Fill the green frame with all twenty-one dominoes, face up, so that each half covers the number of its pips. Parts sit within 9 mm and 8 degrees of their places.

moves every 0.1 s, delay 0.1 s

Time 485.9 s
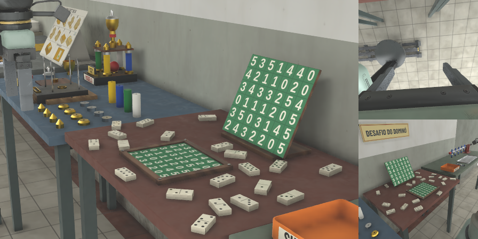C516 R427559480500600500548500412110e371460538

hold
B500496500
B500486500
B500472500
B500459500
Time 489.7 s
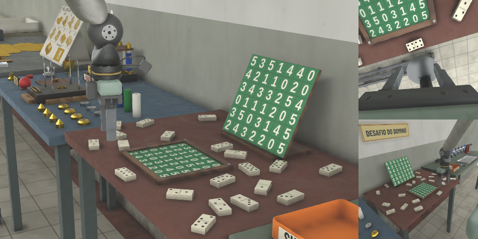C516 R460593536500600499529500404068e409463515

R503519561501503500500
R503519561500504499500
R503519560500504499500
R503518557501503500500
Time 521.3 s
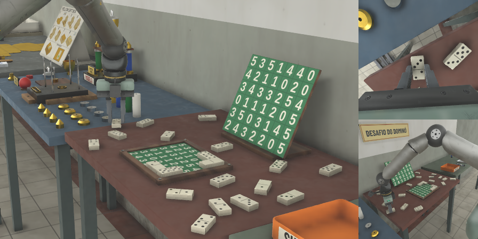C516 R451614637500600500600500509027e426504567

R509483474500496500500
R514489460500495500500
R517493451500493500500
R519496447500492500500
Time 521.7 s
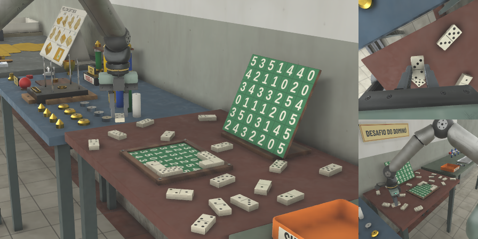C516 R456607624500600500599500516027e428495559

R519497446500492500500
R518498446500492501500
R518499446499492501500
R519500446499492500500
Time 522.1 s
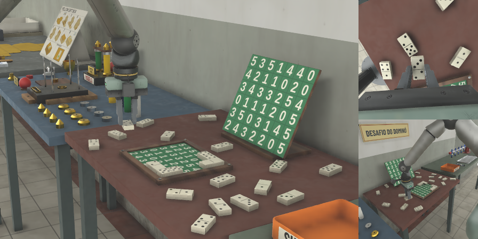C516 R464606600500600501596500528027e432486543

R519501447500492500500
R519502447500492500500
R518503448500493500500
R517504450499493500500
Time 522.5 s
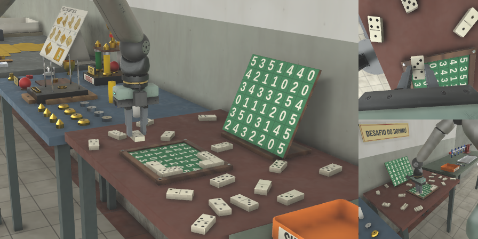C516 R472607576500600500592500539027e435482529

R516505454499493500500
R513506465500495500500
R509506476500497500500
R504504488
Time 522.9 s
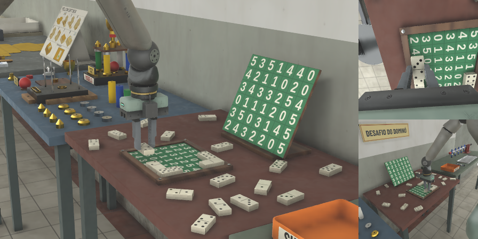C516 R478609559500600500588500547027e438481517

hold
R500500500
hold
R500501500
R500508500
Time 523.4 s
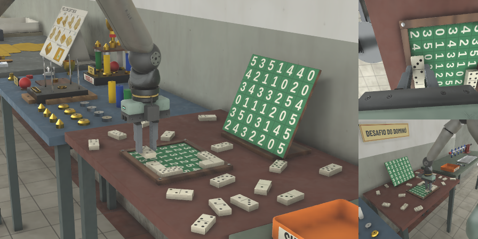C516 R479610557500600500588500548027e438481516

R500515500
R500512499
R500505498
R500501498
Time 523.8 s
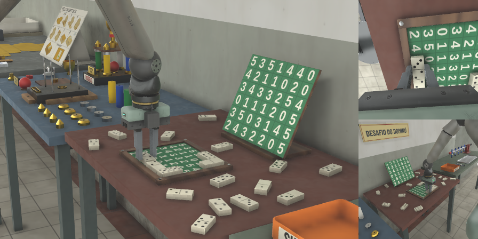C516 R479614557500600500588500548027e441484517

R500501499500499500510
R500501500500499500509
hold
R500500500
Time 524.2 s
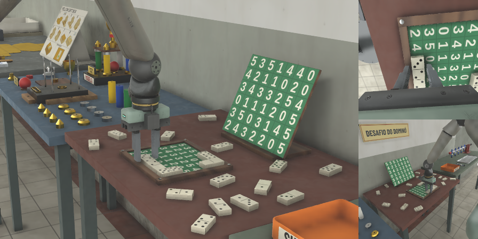C516 R479615556500600500587500549036e441484517

R500498500
R500492500
R501487498500501500504
R505489487500505500500
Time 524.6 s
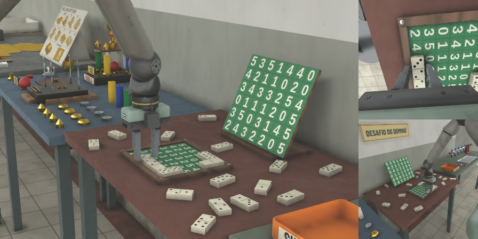C516 R479613556500600500587500549036e440483517

R510495474500509500500
R516497461500513500500
R520496451500516500500
R522496446500518500500
